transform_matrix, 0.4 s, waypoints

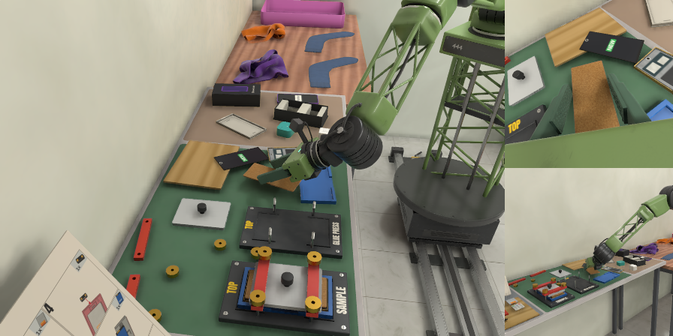R 1157 -59 862, 26 -77 -58, -95 -32 1, 61. Base. Camera 1780 542 1470, -57 -60 -57, -73 69 0
matrix: 0.192 -0.946 0.260 1.157 -0.544 -0.323 -0.774 -0.059 0.817 0.007 -0.577 0.862; gripper: 0.061
base: 0.000 0.000 0.000

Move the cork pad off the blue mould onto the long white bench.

matrix: 0.261 -0.894 0.364 1.190 -0.515 -0.448 -0.731 -0.065 0.816 0.003 -0.577 0.850; gripper: 0.059
